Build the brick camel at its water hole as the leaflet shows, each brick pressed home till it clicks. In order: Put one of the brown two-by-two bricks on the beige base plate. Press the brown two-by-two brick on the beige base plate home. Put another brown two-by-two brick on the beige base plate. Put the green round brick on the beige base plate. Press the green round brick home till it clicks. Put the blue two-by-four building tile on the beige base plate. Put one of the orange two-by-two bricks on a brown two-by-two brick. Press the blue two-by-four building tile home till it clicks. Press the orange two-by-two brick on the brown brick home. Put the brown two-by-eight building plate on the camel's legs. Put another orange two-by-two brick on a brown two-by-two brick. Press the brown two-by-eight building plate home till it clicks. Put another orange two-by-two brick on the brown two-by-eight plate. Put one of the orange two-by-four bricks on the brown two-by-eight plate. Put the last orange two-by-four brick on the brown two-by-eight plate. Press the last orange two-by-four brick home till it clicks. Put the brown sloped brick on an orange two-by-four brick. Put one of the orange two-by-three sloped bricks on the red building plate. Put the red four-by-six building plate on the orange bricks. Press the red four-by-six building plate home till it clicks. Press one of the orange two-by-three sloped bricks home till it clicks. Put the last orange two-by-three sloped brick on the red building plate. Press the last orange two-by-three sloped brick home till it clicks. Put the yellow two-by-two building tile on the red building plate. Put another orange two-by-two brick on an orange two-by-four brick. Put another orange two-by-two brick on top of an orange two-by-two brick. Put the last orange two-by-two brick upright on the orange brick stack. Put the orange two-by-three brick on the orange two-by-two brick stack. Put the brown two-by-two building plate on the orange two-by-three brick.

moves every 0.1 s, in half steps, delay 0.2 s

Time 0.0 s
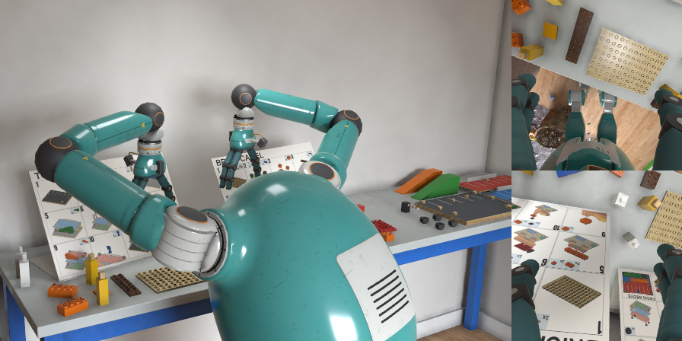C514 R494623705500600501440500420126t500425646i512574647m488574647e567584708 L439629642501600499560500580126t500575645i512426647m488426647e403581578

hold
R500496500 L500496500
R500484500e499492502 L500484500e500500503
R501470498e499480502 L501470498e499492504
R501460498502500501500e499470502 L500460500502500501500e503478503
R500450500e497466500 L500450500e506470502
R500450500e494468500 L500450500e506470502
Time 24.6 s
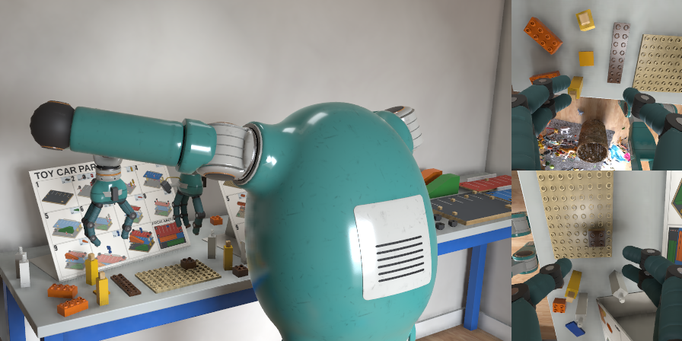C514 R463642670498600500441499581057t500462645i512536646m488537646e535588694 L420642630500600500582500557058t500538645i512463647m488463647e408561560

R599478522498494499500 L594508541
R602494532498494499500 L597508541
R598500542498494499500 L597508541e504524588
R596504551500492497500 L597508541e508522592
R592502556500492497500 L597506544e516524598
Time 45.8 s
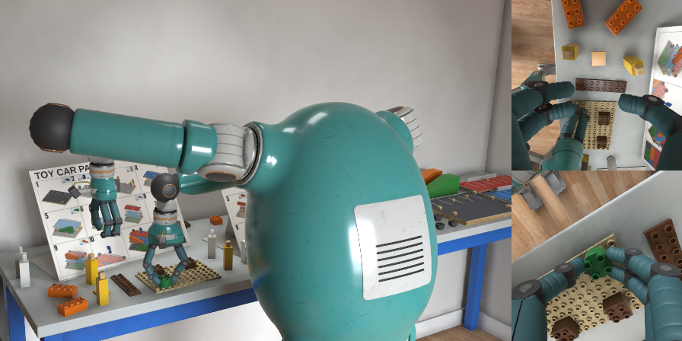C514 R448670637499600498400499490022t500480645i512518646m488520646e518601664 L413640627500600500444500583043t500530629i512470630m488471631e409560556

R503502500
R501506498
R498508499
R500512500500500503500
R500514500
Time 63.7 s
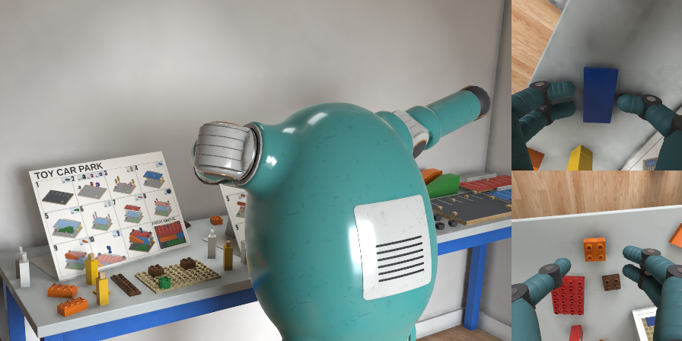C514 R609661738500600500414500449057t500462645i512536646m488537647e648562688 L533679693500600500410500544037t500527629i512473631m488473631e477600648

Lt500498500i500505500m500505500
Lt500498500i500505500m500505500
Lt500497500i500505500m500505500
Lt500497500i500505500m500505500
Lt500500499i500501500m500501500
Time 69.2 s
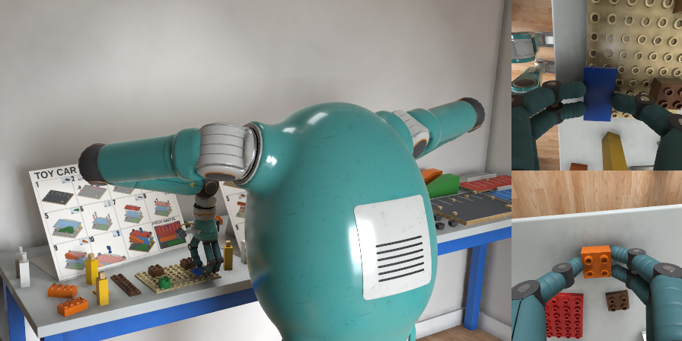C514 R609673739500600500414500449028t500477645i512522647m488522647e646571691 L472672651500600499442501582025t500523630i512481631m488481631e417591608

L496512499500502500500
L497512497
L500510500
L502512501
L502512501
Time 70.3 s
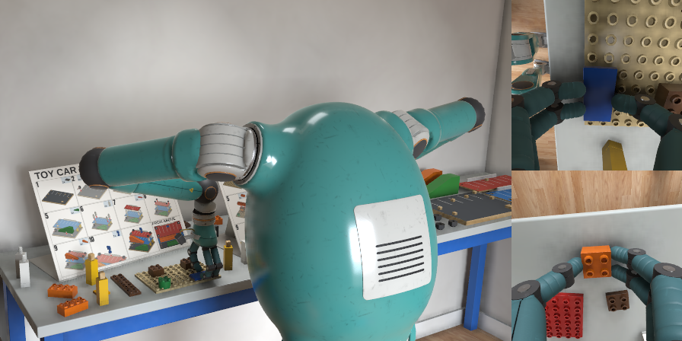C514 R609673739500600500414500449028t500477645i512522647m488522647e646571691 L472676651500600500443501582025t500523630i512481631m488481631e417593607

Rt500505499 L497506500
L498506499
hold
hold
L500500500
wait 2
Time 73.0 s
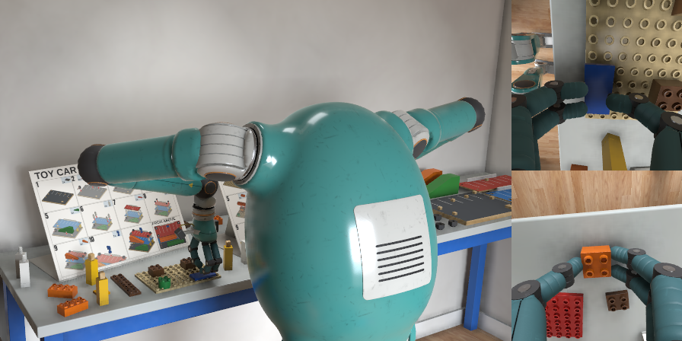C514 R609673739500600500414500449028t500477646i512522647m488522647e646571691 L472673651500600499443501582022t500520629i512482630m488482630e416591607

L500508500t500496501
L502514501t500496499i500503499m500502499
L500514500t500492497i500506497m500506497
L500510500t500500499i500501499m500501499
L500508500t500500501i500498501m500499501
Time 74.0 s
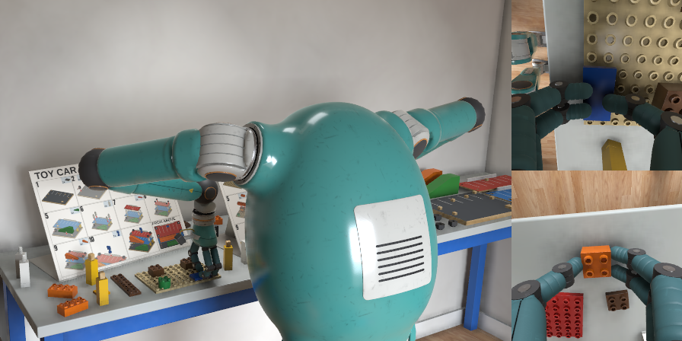C514 R609673739500600500414500449028t500477646i512522647m488522647e646571691 L472676651500600501443499582009t500514628i512488629m488488629e417593606

L500520494497498500500
L498522493t500502503
L499524492i500496503m500497503
L499526492m500496504
L498530490t500503504i500495504
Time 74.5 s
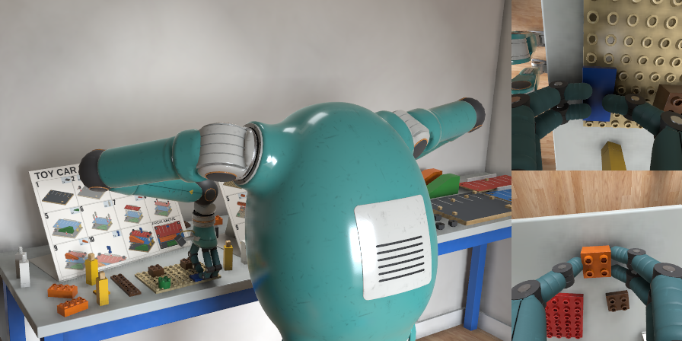C514 R609673739500600500414500449028t500477646i512522647m488522647e646571691 L472677651500600501443499582010t500514628i512488629m488487629e417594606

L498532490i500495505
Lm500495505
L498532490497500500500t500503505i500494506
Lm500494506
Li500493507
R499496502 L498530490t500509506i500487507m500488507
R499482502 L500512494t500520506i500479506m500480506
R496460502 L500490497t500524504i500476506m500477505
R486432498 L499476502t500525503i500474503m500474503
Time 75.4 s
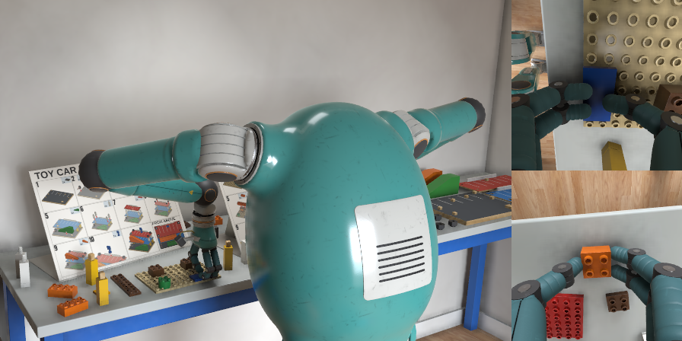C514 R609673739500600500414500449028t500477646i512522647m488522647e646570691 L472677651500600501443499582011t500515628i512487629m488487629e417594606

R477414490500498500500 L497460503t500515500i500493498m500492498e495470503
R456418478 L496438499t500498498i500503497m500502497e490454496
R434430467 L490420494t500492498i500508498m500507498e486446488
R418448461 L478410489t500491499i500506499e480438475
R410468454500498500500 L463412481t500495499i500503499e476436458
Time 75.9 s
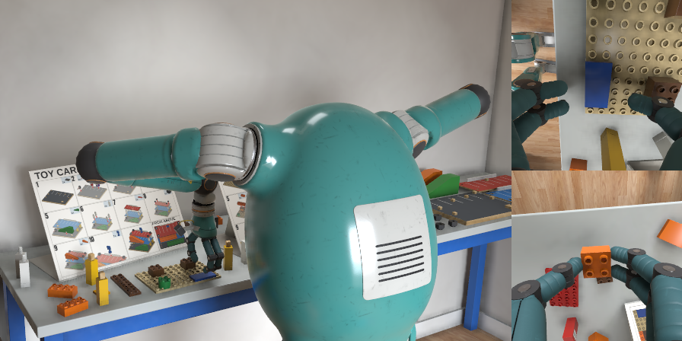C514 R601653735500600500414500448028t500477646i512522647m488522647e647559688 L471665651500600501443499582054t500538631i512466632m488466631e414585605

R404482452 L444422476
R401490452 L430434471
R401498452 L419454465
R403500450498498499500 L411468463
R403502450 L405482460
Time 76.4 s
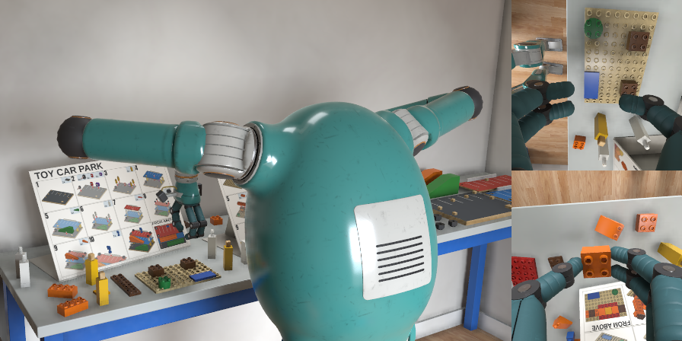C514 R576646723500600501415500448028t500477646i512522647m488522647e641567696 L457644645500600501443499582044t500531630i512471631m488470631e408569587

R401502452 L404490462
R401502452499498502500e421546546 L404496462
R401502452 L405500460
R403502450 L409502461
R403500450500498500500 L417502465e511476454
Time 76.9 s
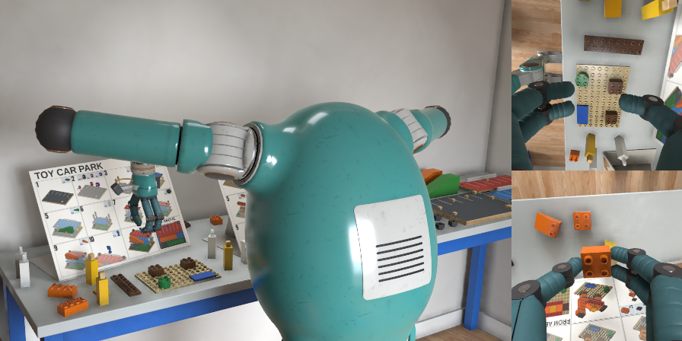C514 R549646709500600500416500446028t500477646i512522647m488522647e620582708 L431640634500600501443500582043t500531630i512471631m488470631e407562564

R403500453 L436502474e508484470
R403502453 L458500482e506492481
R403506450500498500500 L482504490
R400496453 L493496499
R403504450
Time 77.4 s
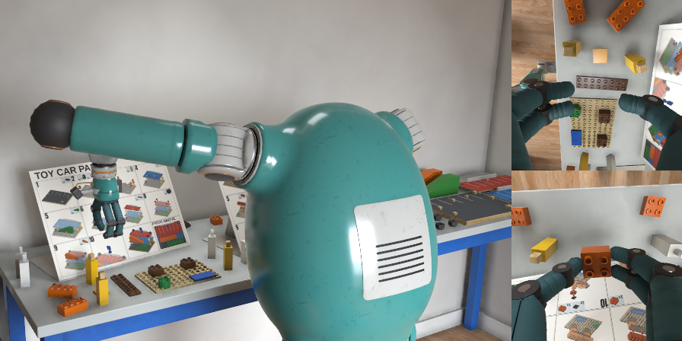C514 R521646695500600500416500445028t500477646i512522647m488522647e591591714 L413640627500600500443500582043t500531630i512471631m488470631e409558555

R403502450
R401500452499498502500
R401500452
R403500453502498501500
R404500452
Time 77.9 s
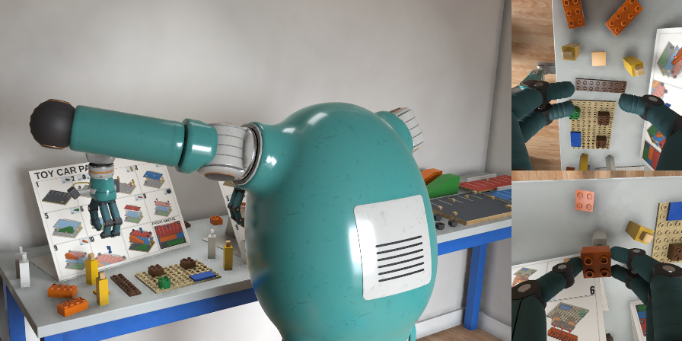C514 R494646682500600500417500444028t500477646i512522647m488522647e561594708 L413640627500600501443500582043t500531630i512471631m488470631e409559555

R403502450
R401502452
R401506452499498502500
R403512450
R404520452
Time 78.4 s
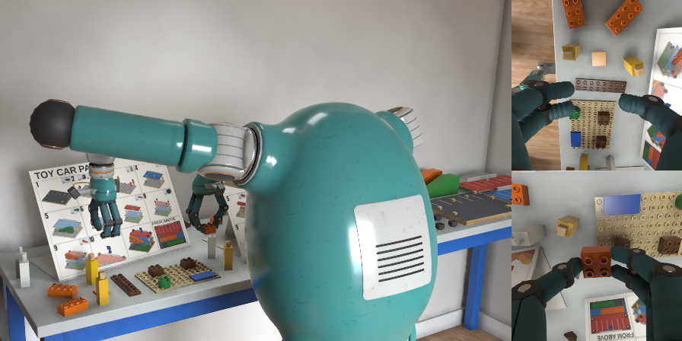C514 R464647667501600500418501443028t500477646i512522647m488522647e534593693 L413640627500600500443500582043t500531630i512471631m488470631e409559555

R407530454502498501500
R421548463
R437562472
R462558483m500495498
R484546494
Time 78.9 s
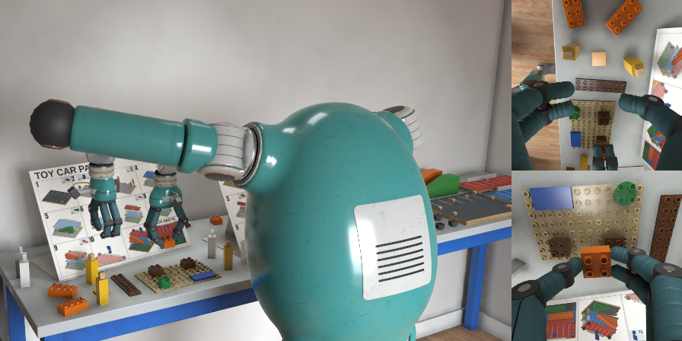C514 R443656656501600500418501442028t500477646i512522647m488522647e515592666 L413640627500600500443500582043t500531630i512471631m488470631e409559555

R496528502
hold
hold
R500500500 L500500500
Rt500507498i500495498m500495498
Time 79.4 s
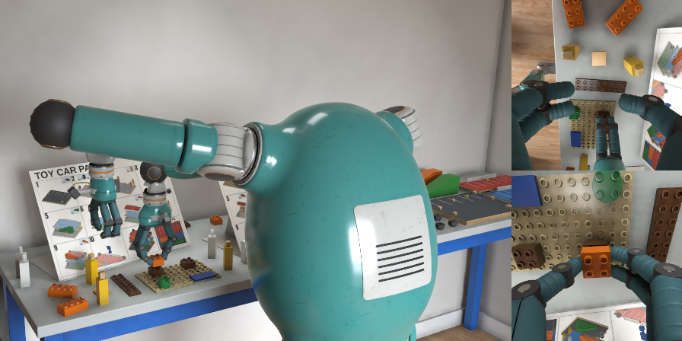C514 R440664655500600501418501442028t500477646i512522647m488522646e513594660 L413640627500600501443500582043t500531630i512471631m488470631e409559555

R499502502t500514496i500490497m500489497
R499504504497502500500t500521491i500484494m500484494
R500506503t500522491i500483494m500483494
R500510503t500522491m500482494
R500508500
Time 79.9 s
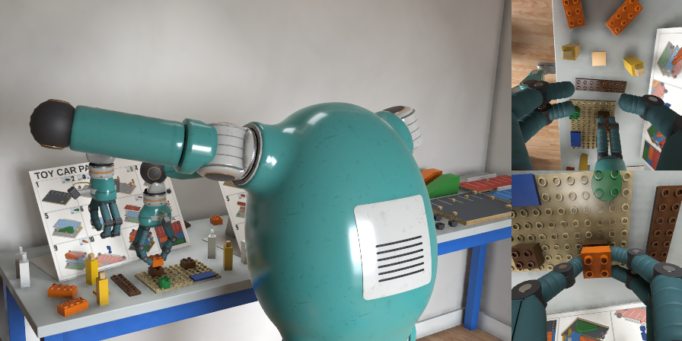C514 R440665655500600499418500443026t500478645i512521646m488521646e513594660 L413640627500600501443500582043t500531630i512471631m488470631e409559555

R501506498
R500504500
hold
R499502502
R499504502
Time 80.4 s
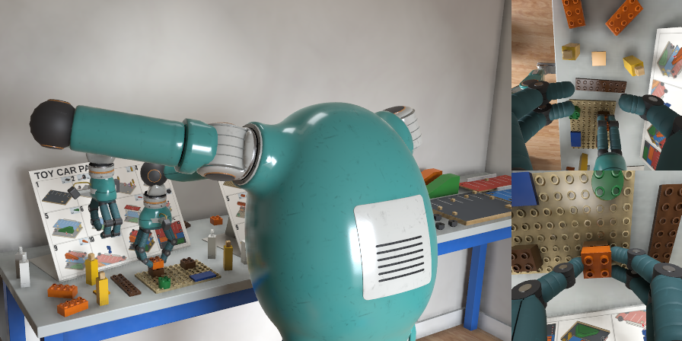C514 R440666655500600499418500443025t500478645i512521646m488521646e513595659 L413640627500600501443500582043t500531630i512471631m488470631e409559555

hold
R502504501
R503508500
R500510500
R500514500497500500500
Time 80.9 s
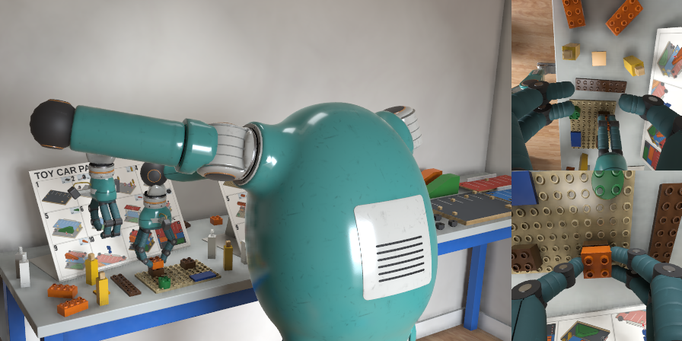C514 R440666656500600499418500443025t500479645i512521646m488521646e513595659 L413640627500600501443500582043t500531630i512471631m488470631e409559555

R503518500
R503520500499500502500
R503524500499500502500
R503526500
R503528500499502502500
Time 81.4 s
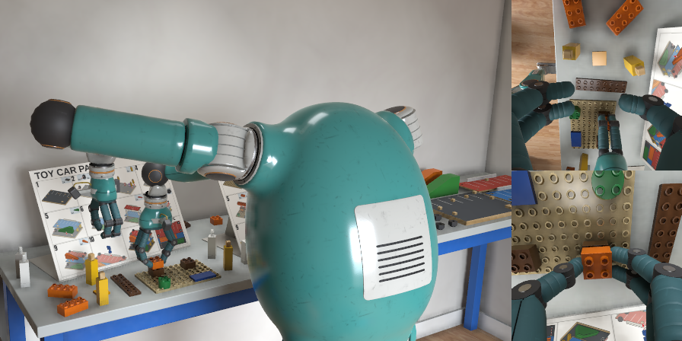C514 R440666655499600498418498443025t500479645i512521646m488521646e514595660 L413640627500600500443500582043t500531630i512471631m488470631e409559556

hold
hold
R503520500498500499500
hold
hold
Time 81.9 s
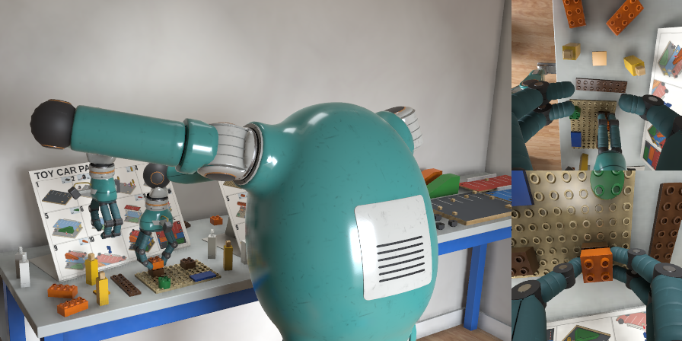C514 R440668655498600498418497443025t500479645i512521645m488521646e514596661 L413640627500600500443500582043t500531630i512471631m488470631e409559556

R500510500501500496500
R500500500502500494500
R500498500
R500498500
hold
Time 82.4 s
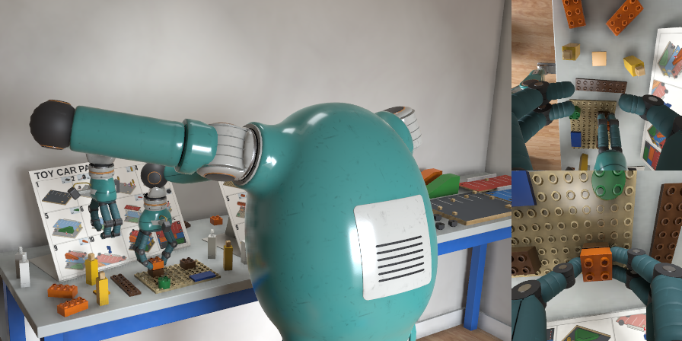C514 R440667656500600498418499443026t500478645i512521646m488521646e513596658 L413640627500600501443500582043t500531630i512471631m488470631e409559555

hold
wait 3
Rt500512496i500491498m500491498
Rt500499500i500499500m500499500
Rt500498500i500501500m500501500
R500498500t500497500i500502500m500502500
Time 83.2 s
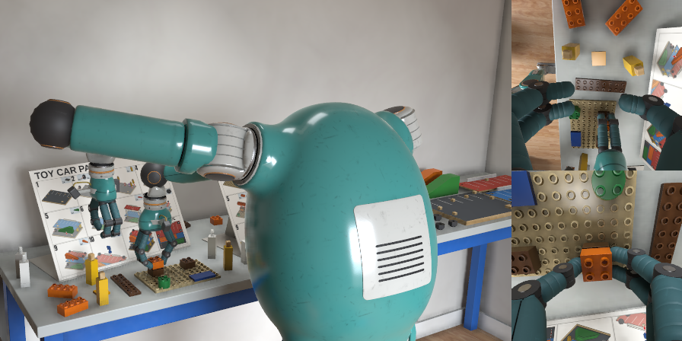C514 R440667656500600499418499443026t500478645i512522646m488522646e513595658 L413640627500600501443500582043t500531630i512471631m488470631e409559555

R500486500t500497500i500504500m500504500
R500472500t500495500i500506500m500505500e503484518
R500466500m500505500e503480521
R502468501e503484515
R501482498
